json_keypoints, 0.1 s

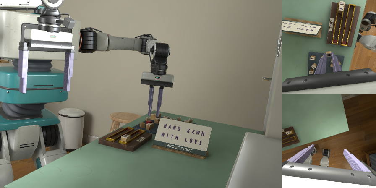R 417 -141 228, 0 0 -100, 0 -100 0, 128. L 369 382 96, 0 1 -100, -75 -66 0, 21. Base. Camera 1331 -632 418, -71 68 -17, 68 73 11
{"right": {"points": [417.2, -140.4, 347.8, 417.2, -66.5, 227.7, 417.1, -214.5, 227.9]}, "left": {"points": [368.7, 381.2, 216.5, 353.3, 368.5, 96.4, 383.8, 395.6, 96.5]}, "base": [0.0, 0.0, 0.000]}

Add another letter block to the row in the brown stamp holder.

{"right": {"points": [417.2, -141.0, 347.2, 417.1, -67.0, 227.2, 417.0, -215.0, 227.2]}, "left": {"points": [389.4, 316.4, 216.1, 380.8, 310.4, 96.2, 397.1, 322.0, 96.1]}}
